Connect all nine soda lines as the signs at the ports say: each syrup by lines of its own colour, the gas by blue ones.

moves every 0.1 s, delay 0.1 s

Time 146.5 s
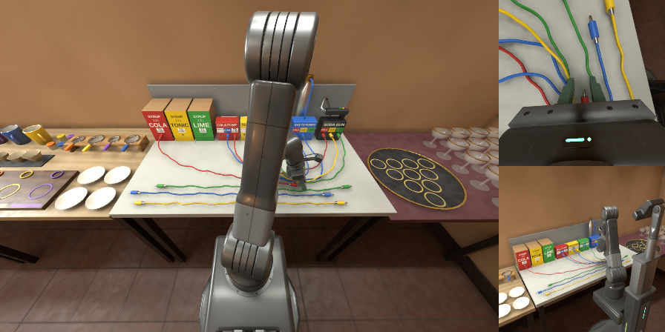C546 R562647360543590492481500402029e514516326 E500546

R478504501
R478504503
R480504503
R486504502
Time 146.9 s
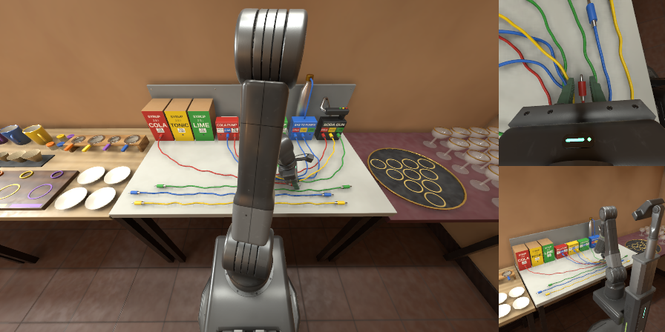C546 R554647361543590493482501402029e510515326 E500546

hold
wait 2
R497504500499499502471
hold
hold
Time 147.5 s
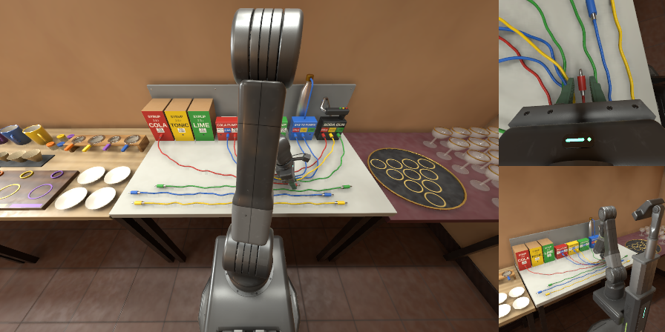C546 R552648362543590493482501402029e508515326 E500546

hold
R499504497
hold
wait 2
R496486498498495501500
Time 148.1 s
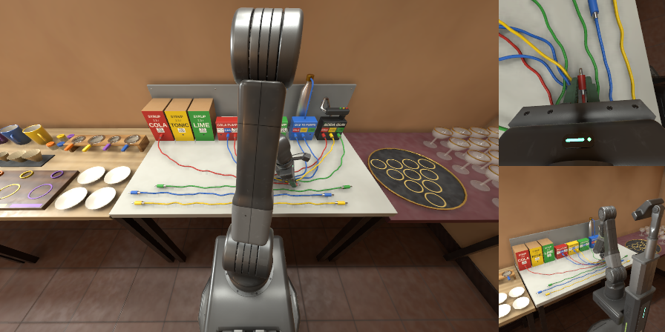C546 R552647362543590494483502401014e508515325 E500546

R492468500498489501500
R483463508500485500500
R475470516500483500500
R468481523500481500500
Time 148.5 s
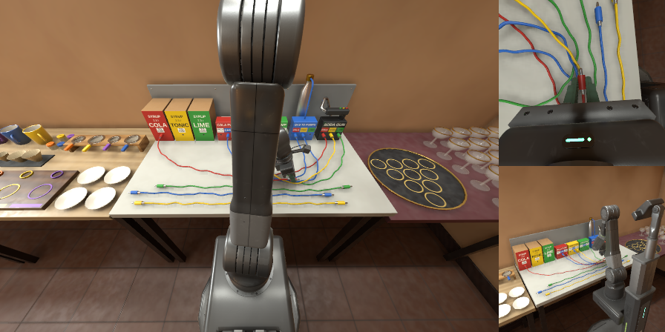C546 R548637363543590499497500400013e504511313 E500546

R464491526500481500500
R463496528500481501500
R463496528500481501500
R463496528500482501500
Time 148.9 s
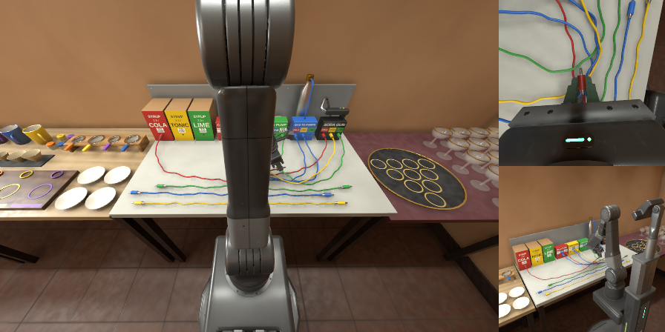C546 R534632374542590510525500403013e500510309 E500546

R462497527500482500500
R462498527500481500500
R463498527500481501500
R463499528500481501500
